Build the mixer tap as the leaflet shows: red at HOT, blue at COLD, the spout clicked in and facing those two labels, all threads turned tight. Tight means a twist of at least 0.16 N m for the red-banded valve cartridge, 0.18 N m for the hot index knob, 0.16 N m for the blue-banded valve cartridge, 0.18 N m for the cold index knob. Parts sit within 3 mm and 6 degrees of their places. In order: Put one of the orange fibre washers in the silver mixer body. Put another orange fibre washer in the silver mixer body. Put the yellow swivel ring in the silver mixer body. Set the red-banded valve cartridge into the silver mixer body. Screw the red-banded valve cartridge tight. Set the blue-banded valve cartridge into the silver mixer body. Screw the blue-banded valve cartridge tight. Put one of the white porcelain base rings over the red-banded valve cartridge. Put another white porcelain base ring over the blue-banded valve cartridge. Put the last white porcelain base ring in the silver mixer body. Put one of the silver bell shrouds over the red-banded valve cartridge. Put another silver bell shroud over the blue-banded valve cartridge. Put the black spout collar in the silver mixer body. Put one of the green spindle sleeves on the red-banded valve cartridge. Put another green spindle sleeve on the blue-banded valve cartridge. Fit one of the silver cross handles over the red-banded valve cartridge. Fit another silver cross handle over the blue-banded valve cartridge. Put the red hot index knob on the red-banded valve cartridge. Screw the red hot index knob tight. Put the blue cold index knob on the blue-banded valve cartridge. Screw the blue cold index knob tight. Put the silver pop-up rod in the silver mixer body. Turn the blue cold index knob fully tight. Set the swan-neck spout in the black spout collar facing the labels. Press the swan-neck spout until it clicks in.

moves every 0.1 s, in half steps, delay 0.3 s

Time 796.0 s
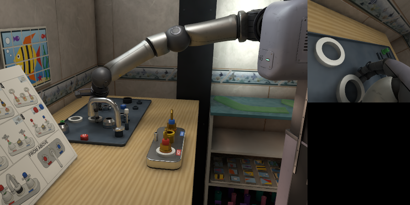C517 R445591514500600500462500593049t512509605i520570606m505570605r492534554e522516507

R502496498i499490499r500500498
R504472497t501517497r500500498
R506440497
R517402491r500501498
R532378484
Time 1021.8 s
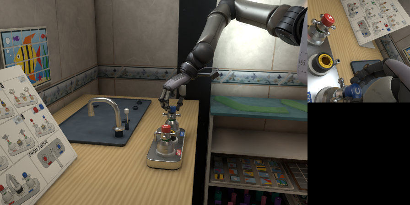C517 R517568473493600498408493463023t512521604i520556605m504558605r492536547e574489540

R500498500m501501500r500499505
Rr500499505
Rr500499504
hold
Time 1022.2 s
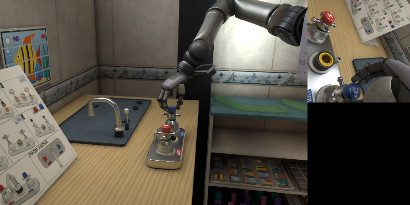C517 R517568474500600500407500462029t512518604i520560605m504560605r492535550e573486539

Ri500501500
Rt500504500i500497500m500496500r500500501
Ri500496500m500495500
Rt500504500m500495500
R500498498t500504500i500496500m500495500
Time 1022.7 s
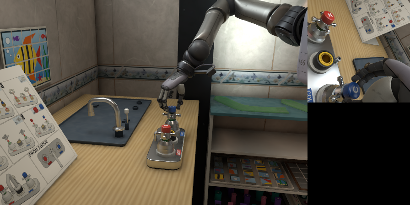C517 R517568474500600500407500462030t512518604i520561605m505561605r492534555e573485538

R500498498500506500500t500499500i500496500m500499500
R500496498502546500500t500502499i499500500m500498499
R499496496502592500500t501511497i499498499m500495497r500500498
R503496495500630500500t502518495i499494498m500492497e432502439
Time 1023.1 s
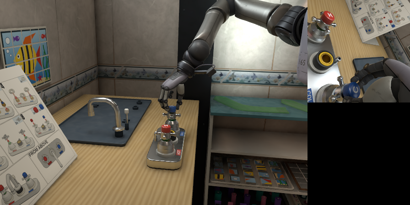C517 R517568474500600500407500462022t513522605i520556605m505556606r492534556e573485538

R505496495500648502500t502519495i499492498m499491497r500500497
R507496493501654504500i499492498m499491497
R507496493503656504500t503518494i499491497m499490496r500500498
R507496493502656502500r500500498
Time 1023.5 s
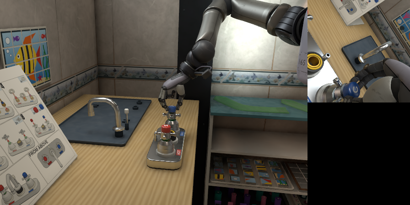C517 R517568474502600500400502508019t512524604i520555605m506555605r492534554e567485534

R507496493502656502500r500500498e443528411
R505496495500656500500
R503496495500658500500r500500498
R502496498500658500500e474524446
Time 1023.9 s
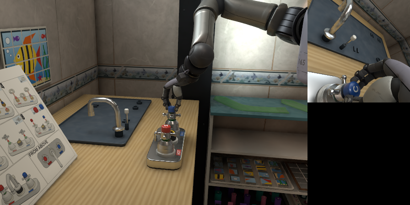C517 R517568474500600500440500580018t512525604i520556605m504555605r492534551e554486518

R502496498502656500500
R500496498502656500500r500501498
R500496500500648500500t501513496i498493498m500493497r500501499
R500496500500608500500t500504499i499498499m500498499r500500501
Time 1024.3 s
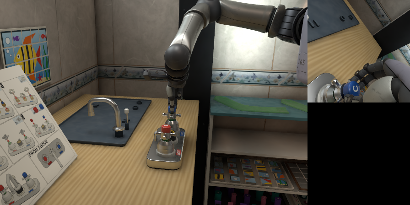C517 R517568474500600500521500598018t513525604i521556605m504555605r492534549e548491508

R502498502500554500500t500499500i500501500m500501500r500499501
R502498500500478500500t501498500i501502500m500502500
R502498498500414500500t501498500i501504500m500503500
R504498497500372500500t501497500i500505500m500504500
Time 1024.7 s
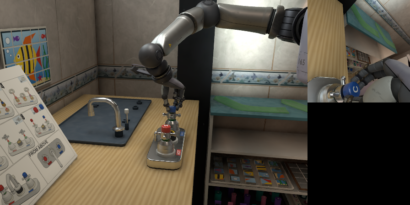C517 R517568474500600500581500558020t512523604i520556605m504555605r492534549e547495505

R504498497500352500500t500494500i500505500m500506500r500500503
R505498495500346500500r500500504
R505498495500344500500m501503500r500500505
R507496495500344500500t500498500i499501500
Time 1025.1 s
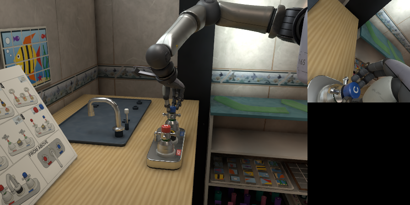C517 R517568474500600500551500586027t513520604i521561605m504559605r492534549e547493505

R507496495500344500500r500500502
R507496495500344500500i499500501r500500501
R507498495500344500500r500500501e560482595
R504498497500344500500e572494605
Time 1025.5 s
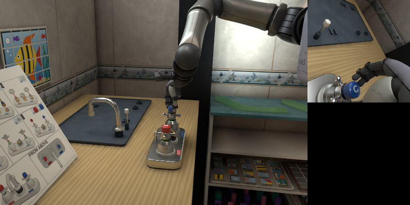C517 R517568474500600500469500595035t513516604i520563605m505563605r492533554e550487509

R502496500500344500500
R496494501500344502500t500506499i500497499m500497499
R494494501500352502500t500503500i500496500m500497500
R496498499498392502500t500509500i500495500m500490500e553496547
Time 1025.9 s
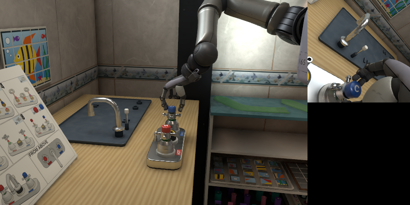C517 R518568473501600500408501540035t513515604i520563606m505563605r492533555e558483522

R498502500498436502500t500503500i500496500m500496500
Rt500503500i500495500m500495500
R500502498500500500500t500499500i500499500m500499500
R500498498500546500500t500507499i500497499m500496499r500500499
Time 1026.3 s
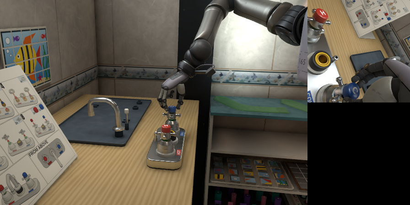C517 R517567474501600500405501468024t513521604i520559605m505557605r492533555e570482535

R499496496502594500500t501514496i499494498m500494497r500500498
R501496496500632500500t502519494i499492498m499492497r500500497
R503496495500648502500m499491497
R505496495501654504500t502518495i499492498m499490497r500500498e419502401
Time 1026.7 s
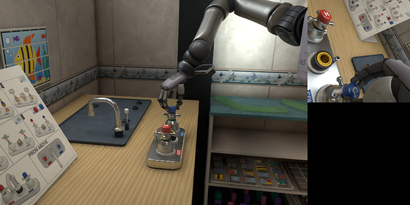C517 R517568474501600500404501472021t513522604i520556605m505555605r492533555e571482536

R507496495503656504500r500500498
R509496492502656502500r500500498
R507498493502656500500r500500498
R507498493502656500500e456536429
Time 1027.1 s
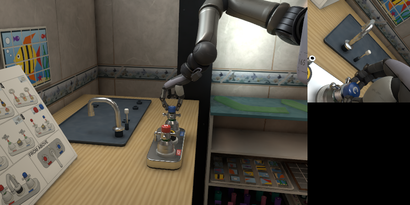C517 R517568474501600499413501549019t512524604i520555605m504555605r492533552e560483525

R505498495500656500500i499490497r500501498
R503498495500656500500
R502498498500656500500
R502498498500656500500
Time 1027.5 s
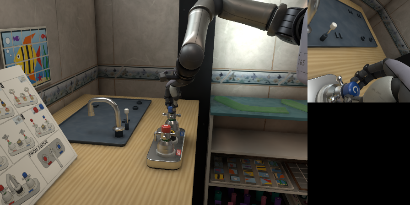C517 R517568474500600500479500598019t513525604i520556605m504555605r492534550e551486510

R500496500500648500500t501512496i498493498m500493497r500501499
R500498500500608500500t500504499i499498499m500498499r500500499
R502498500500556500500t500499500i500501500m500501500r500500501
R502500500500478500500t500499500i501502500m500502500r500499501
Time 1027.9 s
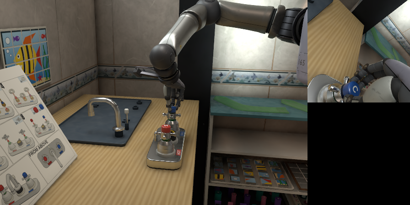C517 R517568474500600500559500581018t513524604i521556605m504555605r492535548e547492505

R502500498500416500500t500498500i500504500m500503500
R502498498500370500500t500497500i500505500m500504500
R504498497500352500500t500493500i500506500m500507500r500500503
R506496497500346500500i500504500m501505500r500500505e515466526
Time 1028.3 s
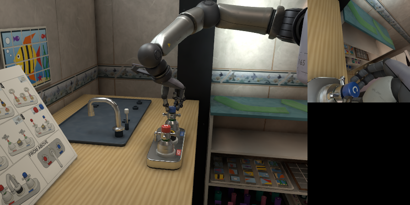C517 R517568474500600500578500562023t513522604i521557605m504557605r492534549e547495505

R507498495500344500500t500496500i499502500
R507496495500344500500r500500504
R507496495500344500500
R507498495500346500500
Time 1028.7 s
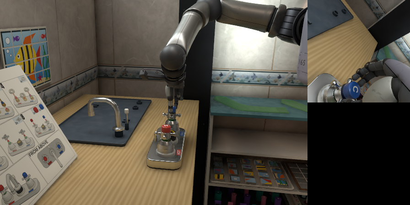C517 R517568474500600500511500599035t513516604i521563605m505563605r492534552e548490506

R506498497500346500500
R502496498500344500500
R498492498500344502500t500502500i500497500m500498500e585500609
R498496500500344502500t500505499i500498500m500497499e590508604
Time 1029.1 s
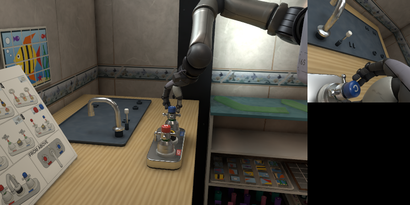C517 R518568473501600500433501574036t513515604i520564605m505564605r492534555e553485515

R496500503500352502500t500502500i500498500m500498500
R498502500500390502500t500506499i500498499m500497499
R498500498499436504500t500499500i500501500m500500501
Ri500500501
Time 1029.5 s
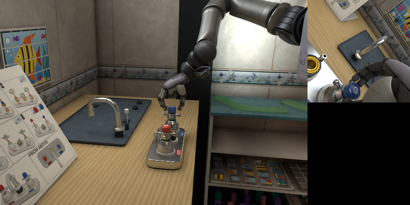C517 R517567474501600500400501499031t513518604i520562605m505561605r492534555e565483531

hold
Rt500499501
hold
Rt500504500i500493499m500494499
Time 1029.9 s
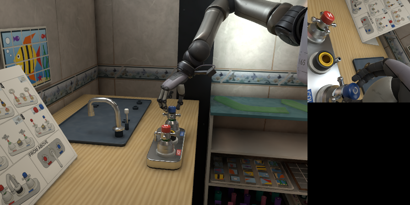C517 R517568474500600500407500462031t513518604i520562606m505561606r492534555e572483537

Rt500505500
Rt500505500i500494500m500494500
Rt500504500i500497500m500496500
R500498498502524498500t500504499i500498499m500499499
R500498498502570498500t501511497i499495498m500496498r500500498
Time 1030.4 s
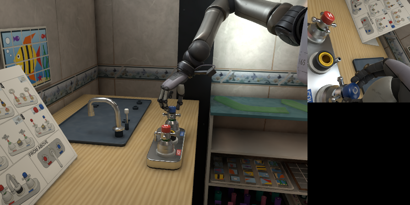C517 R517568474500600500407500462024t513520604i520556605m505557605r492534555e572483537

R502496498502614498500t502518494i499492497m500492496
R503496495500642502500t502518494i499491497r500500497e426504428
R507496495501652504500t502519494i499490497m499490496
R509496494501656504500t502518494r500500498
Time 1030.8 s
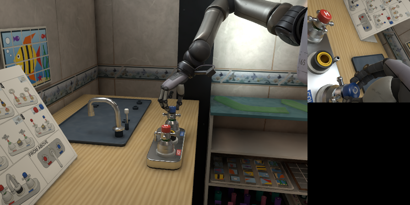C517 R517568474501600500404501473020t513522604i520555605m505555605r492534555e570483536

R509496492500656502500r500500498
R509496492502656502500i498490497r500500498
R507496493502656500500
R505496493502656500500r500500498e462538436
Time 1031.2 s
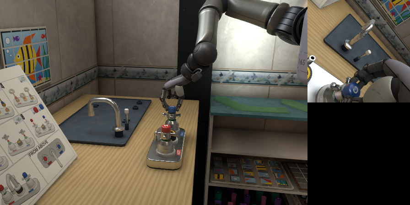C517 R517568474501600500413501549018t512524604i521554605m505555605r492534552e558484523

R505496495500656500500
R503496495500656500500
R502496498500656500500i497488497r500501499
R500496498500656500500
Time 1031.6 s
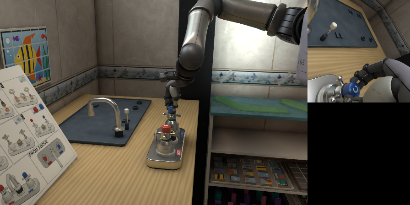C517 R517568474500600500478500598018t513524604i521555605m505555605r492534550e550487509

R500496498500632500500t500509498i499494499m500495499
R500498500498588500500t500501500i501500500m500501500r500499501
R502498500498518500500t500499500i501502500m500502500
R502498498498446500500t500498500i500503500m500503500
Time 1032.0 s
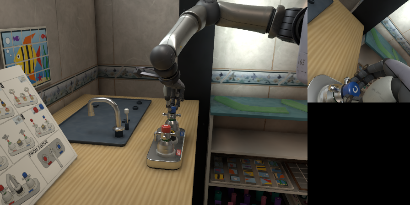C517 R517568474500600501558499581018t514524604i520555606m505554605r492535548e547494505

R502498498500390500500t500497500i500504500m500503500
R503498495500360500500t500494500i500506500m500506500r500500501
R504498497500348500500r500500504
R505498495500346500500t499496500i499503500m500504500r500500505e518466533
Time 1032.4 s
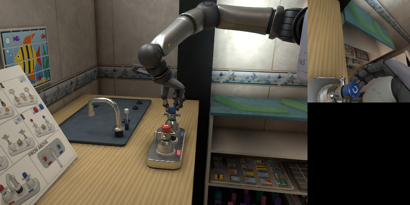C517 R517568474500600500578500563023t514522604i521557606m505557605r492534549e547495505

R505498495500344500500r500500504
R507498495502344500500r500500503
R507496495502344500500
R508496497500344500500
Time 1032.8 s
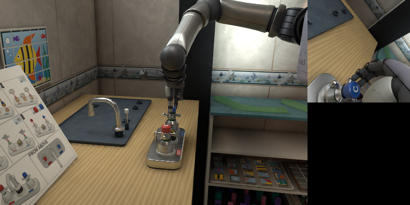C517 R517568474500600500511500599034t513516604i521563606m505563605r492534552e548490507

R506496497500346500500
R504496499500344500500e581498607
R500496500500344500500t500503500i500497500m500499500
R494496501500344500500t501509499i499494499m500496499r500500499
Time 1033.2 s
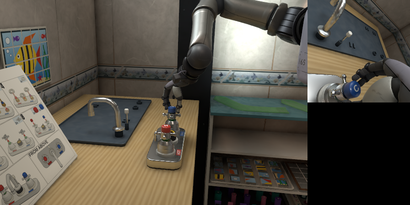C517 R517568473500600500433500574035t513516604i520563606m505564605r492534555e554485517

R494496501500370502500t500505500i500493499m500493500r500500501
R496500501499414504500t500504500i500494500m500495500
Rt499502500m500496500r500500501
R500502498t499500500i500501500m500495500
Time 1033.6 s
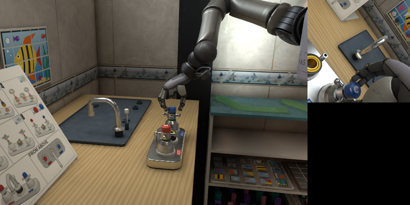C517 R518568474502600500400502499030t513519604i520560606m505562605r492534555e567484533

R500500498500522500500t500505499i500498499m500498499r500500499
R500498498500570498500t501511497i499495498m500496498r500500497
R501496496500614500500t501508498i500496499m500498499e445510453
R503496495500642500500t501508498i499496499m500497499r500500497
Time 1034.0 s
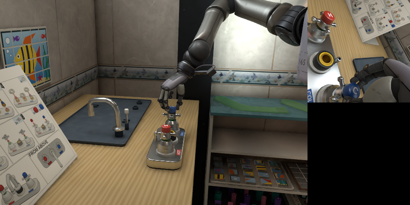C517 R517568474500600500407500462022t513521604i520556606m505556605r492534556e572483537

R505496495502652502500t501510498i499495499m500496499
R507496495502654502500t502512497i499494499m500495498r500500498
R507496493502656502500t502514496i499493498m500494498r500500498e426514398
R507498493502656502500t503515495i499491497m500492497r500500498e438526406
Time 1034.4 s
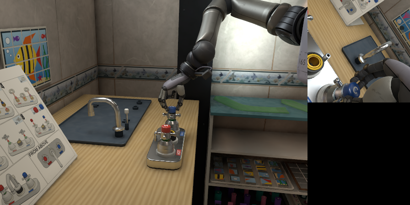C517 R517568474501600500400501509020t512523604i520555605m505556605r492534553e565484532

R507498493502656502500t503515495r500500498e451532421
R505498495502656500500i498490497r500500498e461536432
R503496495502656500500r500501498
R502496498500656500500e478528455
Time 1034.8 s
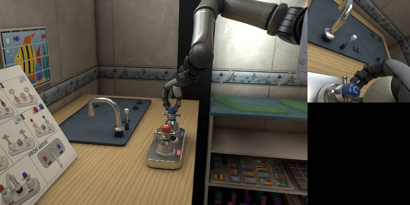C517 R517568474500600500440501580019t512525604i520556605m505556605r492534550e553486516

R502496498500656500500
R500496500500656500500
R500496500500632500500t500508498i499495499m500496499
R500498500500586500500t500501500i500501500m500501500
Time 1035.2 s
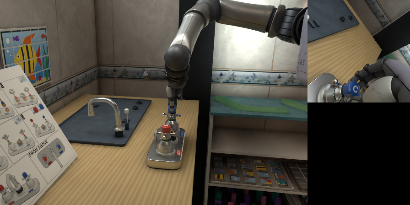C517 R517568474500600500520500598019t514525604i520556605m505556605r492535548e548491506

R502498500500518500500t500499500i500502500m500502500
R502500500500444502500t500498500i500503500m500503500
R502498498500390502500t500497500i500504500m500504500
R504498497500358500500t500494500i500505500m500505500r500499502
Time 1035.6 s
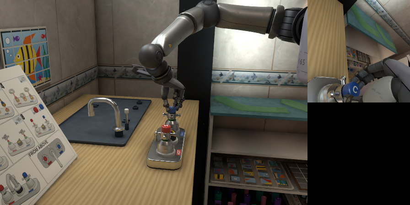C517 R517568474501600500581500559020t514524604i520556605m505556605r492535548e547495505

R505496495500348500500t499493500i500504500m500504500r500499504
R505498495500344500500t499495500m500503500r500499505
R507498495500344500500r500500505
R507498495502344500500i500501500
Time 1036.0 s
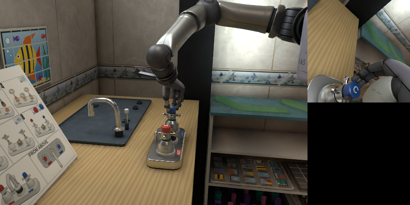C517 R517568474500600500551500586029t514520604i520561605m505561605r492534548e547492504

R507496495502346500500
R508498497500346500500r500500501
R506496497500346500500
R502494498500344500500e579492608
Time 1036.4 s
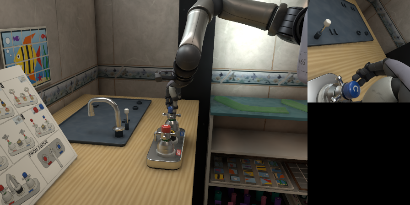C517 R517568473500600500469500595036t513515604i520563605m505564605r492534554e550485510

R498494498500344500500t500502500i500499500m500499500
R496500501500344500500t500509499i500496499m500496499r500500499
R496502503500368502500t500503500i500499500m500499500r500500501
R496500501499414504500t500509498i499495499m500496499r500500499
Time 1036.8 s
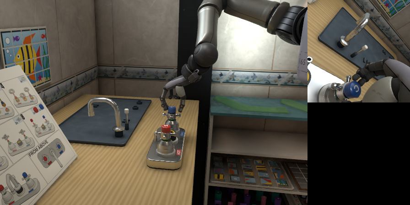C517 R518568473501600500409501540036t513515604i520564605m505564605r492534555e559481523

R498498500t500501500i500500501m500500501r500500501
R500498498t500497501
R500498498500496500500t500495502
Rt500496501
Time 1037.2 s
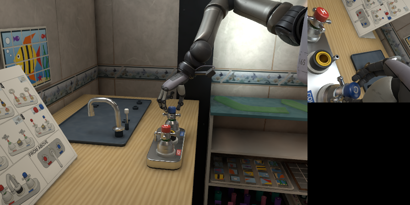C517 R517568474501600500405501468028t513521604i520561605m505561605r492534555e570481534

Rt500499500
hold
hold
hold
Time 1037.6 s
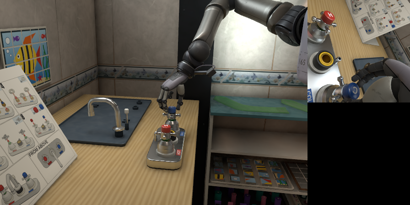C517 R517568474500600500407500462032t513517605i520561606m505561605r492534556e571480535

R502502498
hold
hold
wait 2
Rt500505500i500493500m500495500
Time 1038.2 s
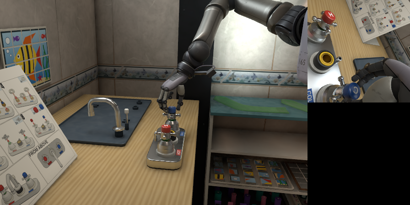C517 R517568474500600500407500462031t513517605i520561606m505561605r492534556e571480535

hold
Rt500505500i500493500m500494500
R502498500500508500500t500502500m500496500
R502498498502546500500t500506499i499495499m500497499r500500499
R502496498502592500500t501513496i499493497m500495497r500500497
R504496497500630500500t502518494i498490496m500493496e439512446
